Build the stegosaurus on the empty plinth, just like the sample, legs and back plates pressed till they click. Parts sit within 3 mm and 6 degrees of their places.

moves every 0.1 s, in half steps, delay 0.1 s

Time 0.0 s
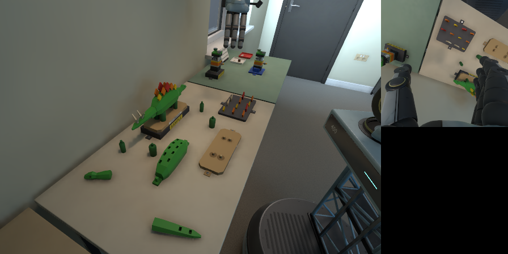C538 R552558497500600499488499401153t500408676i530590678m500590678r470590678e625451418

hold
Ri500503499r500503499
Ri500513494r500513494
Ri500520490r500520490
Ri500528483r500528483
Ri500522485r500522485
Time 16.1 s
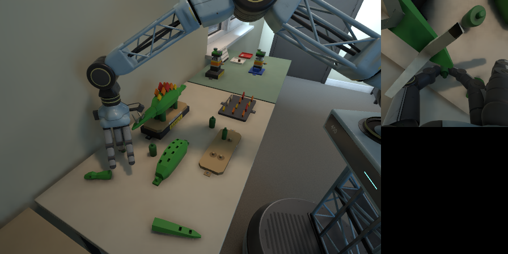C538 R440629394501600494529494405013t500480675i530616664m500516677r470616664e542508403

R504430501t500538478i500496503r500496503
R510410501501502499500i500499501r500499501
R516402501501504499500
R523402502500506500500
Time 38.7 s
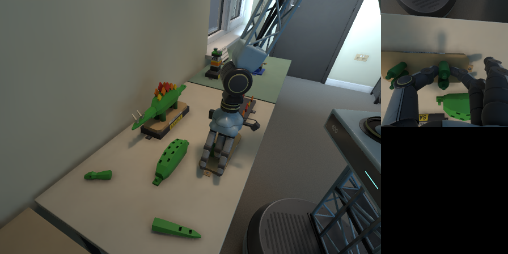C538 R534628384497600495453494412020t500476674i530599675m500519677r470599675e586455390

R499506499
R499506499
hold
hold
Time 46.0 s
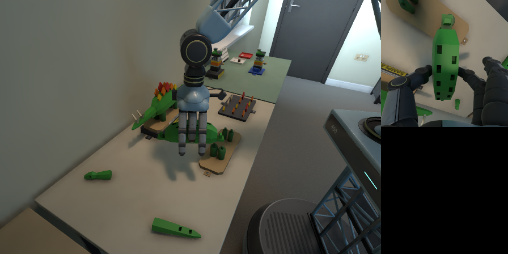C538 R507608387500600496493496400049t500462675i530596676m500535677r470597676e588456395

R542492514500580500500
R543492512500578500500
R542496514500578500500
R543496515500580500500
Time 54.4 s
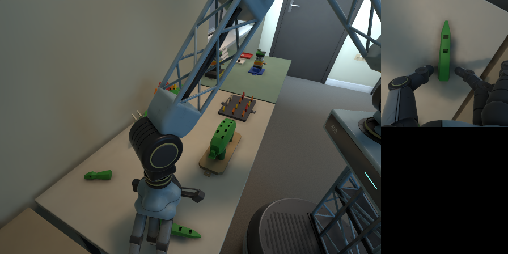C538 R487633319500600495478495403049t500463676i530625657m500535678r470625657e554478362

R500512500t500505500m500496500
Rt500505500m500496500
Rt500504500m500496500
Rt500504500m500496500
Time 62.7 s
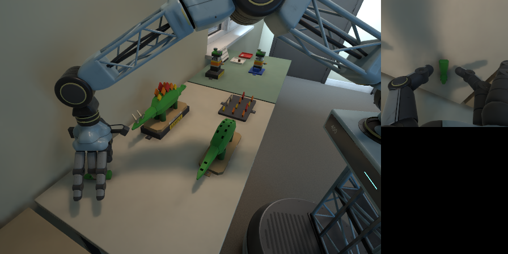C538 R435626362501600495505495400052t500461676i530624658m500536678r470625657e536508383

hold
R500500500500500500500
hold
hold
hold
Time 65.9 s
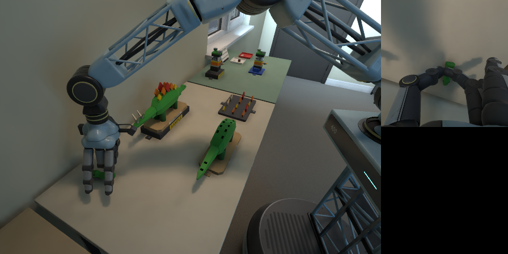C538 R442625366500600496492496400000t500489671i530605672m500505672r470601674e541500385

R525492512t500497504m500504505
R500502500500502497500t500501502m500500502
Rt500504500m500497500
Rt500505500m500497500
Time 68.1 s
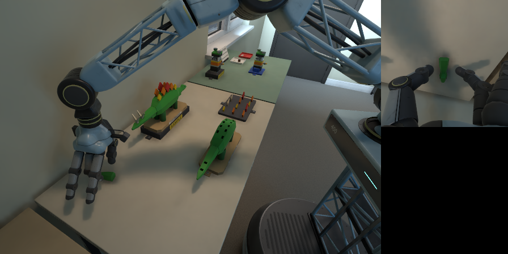C538 R436626361500600496481496402052t500462676i530625657m500537678r470625657e538504380

R500520500t500506500m500494500
R499534501
R499538501499500499500t500506500m500494500
R500532500t500506500m500494500
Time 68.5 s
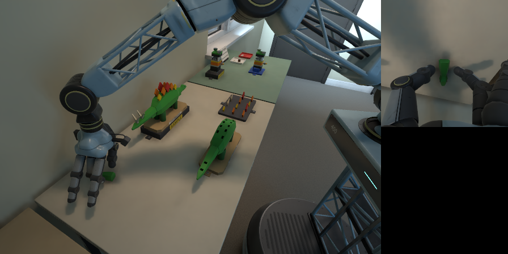C538 R436631361500600496481496402042t500467676i530625657m500532678r470625657e537506380

R500522500t500506500m500494500
R500510500t500506500m500494500
Rt500506500m500494500
Rt500506500m500494500
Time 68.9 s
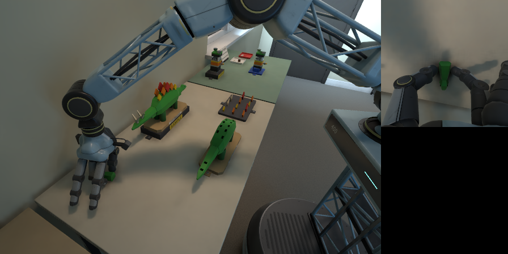C538 R436634362500600495481496402030t500472676i530625657m500525678r470625657e535509381

Rt500506500m500494500
Rt500501500m500498500
Rt500515494i500496503m500476490r500497503
Rt500530485i500493506m500455474r500493506
Rt500541477i500493506m500443459
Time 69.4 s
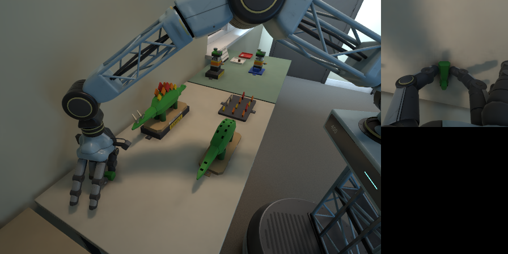C538 R436634362500600496481496402022t500475676i530624657m500520678r470624657e535509380

Ri500492506m500445460r500492506
Ri500492506m500444460r500492506
Ri500492506r500492506
R501500499i500492505r500492505
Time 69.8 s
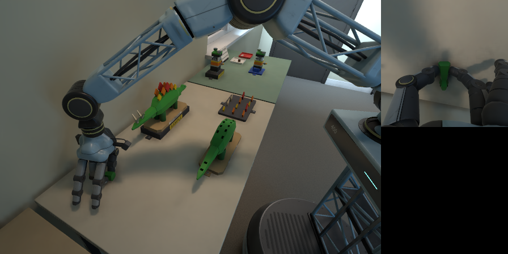C538 R436635362500600495481495402018t500478675i530615665m500519677r470615665e535510381

R501492499i500492505r500492505
R503478500i500492505r500492505
R509462505500504500500i500492505r500492505
R520452511500508500500i500492504r500493504
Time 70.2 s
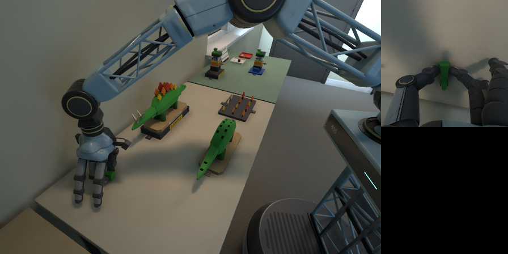C538 R436633361500600495481495402018t500478675i530605671m500519677r470605671e536508381

R529454516500514500500
R538458521500518500500
R552462529500524500500i500496501
R567460537500532500500
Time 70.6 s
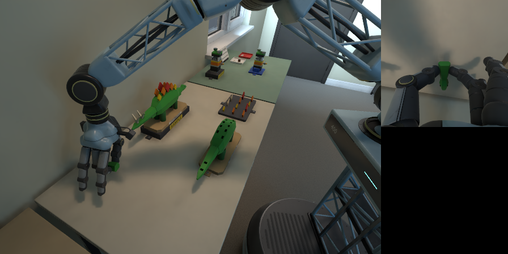C538 R442624364499600495472495404018t500478675i530597675m500519678r470599675e541498382

R587458548500540500500
R600462554499548499500
R608464557499552499500
R611466559500552497500
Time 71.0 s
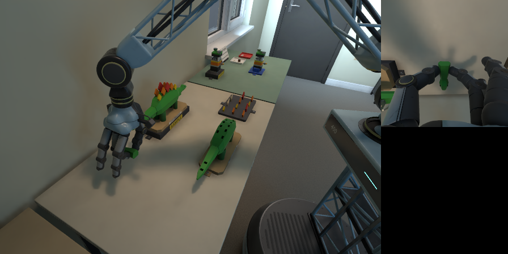C538 R459616373497600495446495416018t500478675i530594676m500519678r470599675e554481385

R611466559500550497500
R610468558500552497500
R610468561501552499500
R610468558501552499500
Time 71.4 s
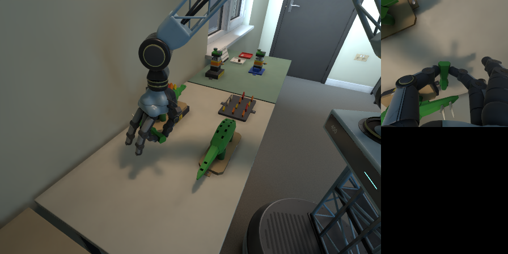C538 R482609386496600496419495442018t500478675i530594676m500519678r470599675e571464385

R610468558500552497500
R610468561500552497500
R610470561500552497500
R611474559500552497500
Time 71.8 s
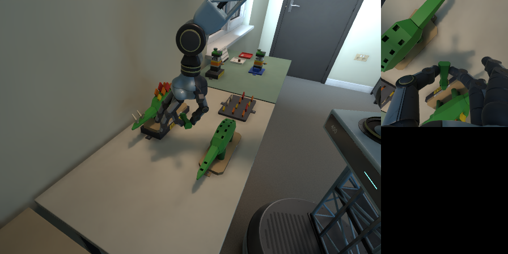C538 R505603398495600498403495476018t500478675i530594676m500519678r470599675e589453383

R611480559500552497500
R611486559501550499500
R604494555501548499500
R597506551500544497500
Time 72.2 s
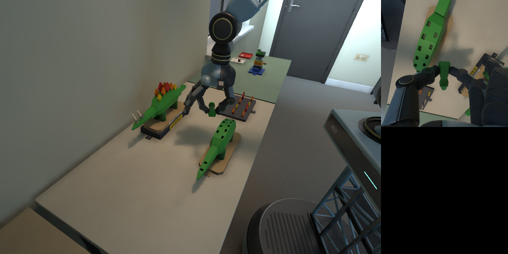C538 R528598410495600500401495514018t500478675i530594676m500519678r470599675e604445381

R583524546500540497500
R571540538500534497500
R548550525501522499500
R527554514501512499500
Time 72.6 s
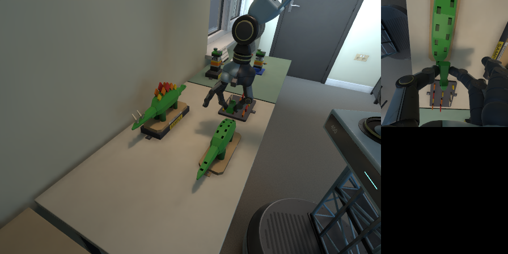C538 R546603420496600501409496542018t500478675i530594676m500519678r470599675e610443382

R510544507500506500500
R503528503
R503512500
hold
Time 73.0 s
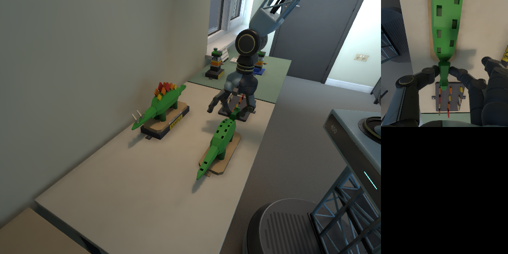C538 R550612422496600501412496548018t500478675i530594676m500519678r470599675e605446386

hold
hold
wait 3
R499504499501502501500
R497506497503504500500
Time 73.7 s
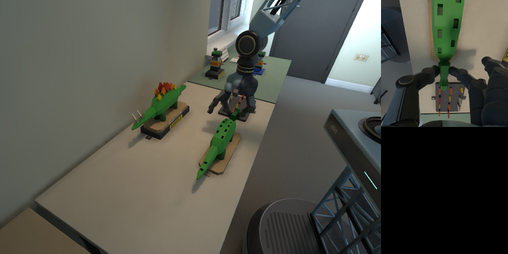C538 R550612422496600501412496548018t500478675i530594676m500519678r470599675e604446386

R499508499501504499500
R499510499500502500500
R501510501
R501508501
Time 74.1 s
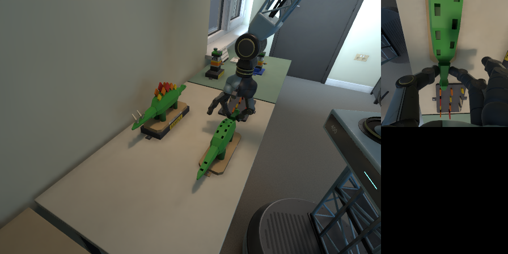C538 R550614422496600502413496550018t500478675i530594676m500519678r470599675e603446386

R500506500
hold
hold
hold
hold
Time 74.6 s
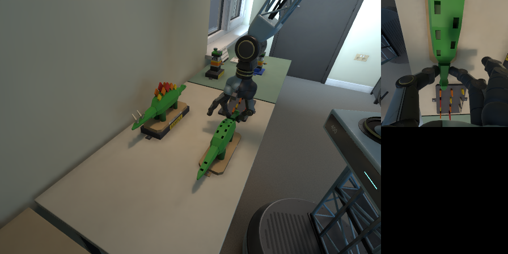C538 R550615422496600502413496549018t500478675i530594676m500519678r470599675e602447387

R500504500t500520492m500467484
R500508500t500499500m500499500
R500512500m500501500
R500510500
R500506500t500500499
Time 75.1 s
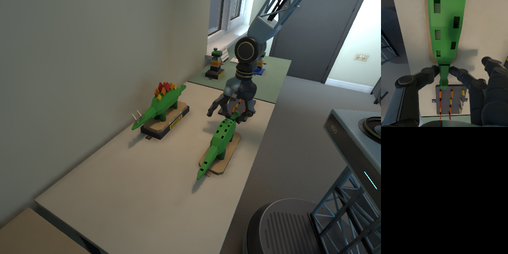C538 R550616422496600502413496549022t500476675i530594676m500521678r470599675e601448387

R500500500t500499500i500502499m500500499r500502499
R500490500t500495500i500506498m500505500r500505497
R500476500t500490501i500518491m500510500r500515491
R499458510i500518490m500509500r500516490
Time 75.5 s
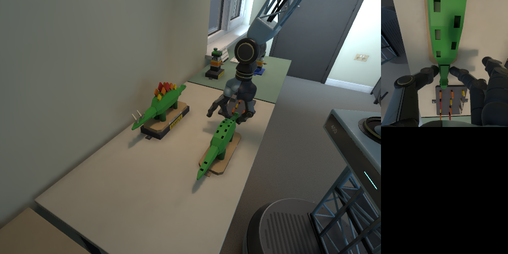C538 R550617422496600502413496549025t500474675i530596675m500523678r470600674e601448387

R500448524t500495501i500516490m500505500r500515490
R499454548i500514489r500511491
R497468568501498501500i500511491r500508493
R495486594i500508494
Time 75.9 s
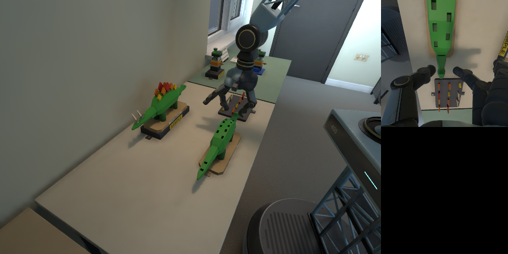C538 R550607426496600502413495549041t500467676i530616664m500531678r470619662e607445385

R496500611501498501500i500504497
R495516621500498503500
R496530616
R497546598501498501500i500502498r500505496
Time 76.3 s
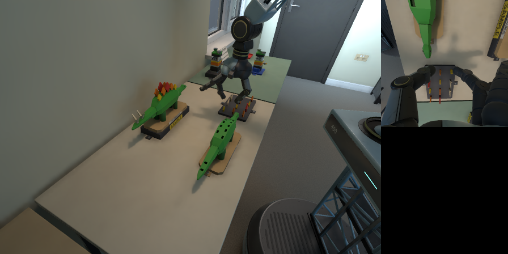C538 R548607448494600502412494548041t500467676i530623658m500531678r470619662e605448396

R496558575i500504496
R498564547503498503500r500505496
R498560526r500504496
R500544508i500504496
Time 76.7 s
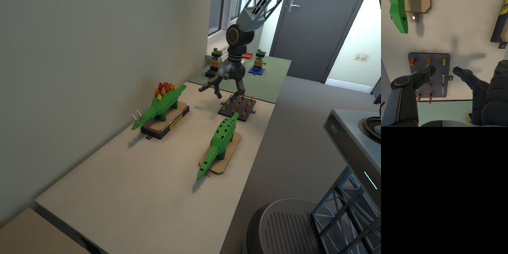C538 R548618465494600502412493547041t500467676i530622659m500531678r470622659e597457410

R500526500
R501512499i500503497r500501499
R500504500
hold
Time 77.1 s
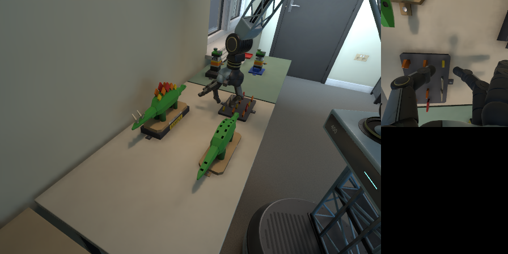C538 R548624466493600503412492547041t500467676i530622660m500531678r470625657e595460414

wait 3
Ri500503497
hold
hold
R500502500t500504500i500504496m500497500
R501506499t500507500m500493500
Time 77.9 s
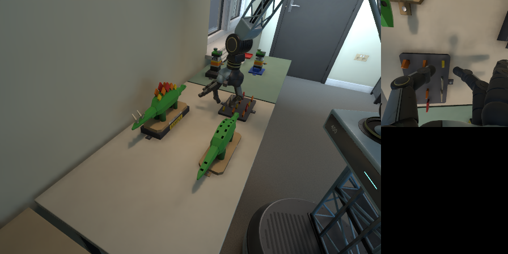C538 R547624466493600503412492547041t500467676i530620661m500531678r470625657e595460414

R501510499t500510500m500490500
R500510500t500511500m500489500
R500510500t500510497i500503497m500486495r500497502
R500510500t500501500i500505496m500499500r500500501
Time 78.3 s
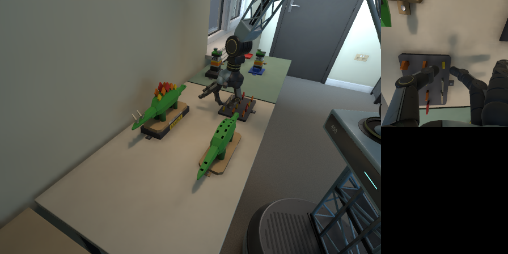C538 R548626466493600503412492547020t500477676i530620661m500520678r470625657e594461415

R500510500t500501500m500500501
R500510500t500507498i500504496m500491498r500500501
R500510500t500523490i500499500m500466483r500495505
R501510499t500501501i500503497m500501501r500501500
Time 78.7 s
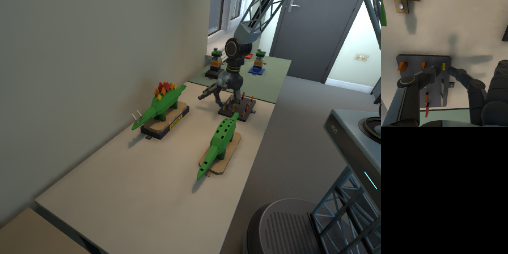C538 R548629466493600503412492547007t500482674i530621660m500512676r470624658e593462416

R501510499i500503497
R501510499t500494503i500503497m500512505
R499508499i500503497m500507503
Rt500499500i500507494m500502500
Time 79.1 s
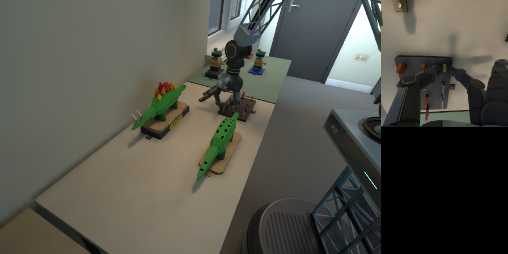C538 R548631466493600503412492547013t500481676i530617664m500518678r470623658e592463417

Rm500499499
Rm500498499
hold
hold
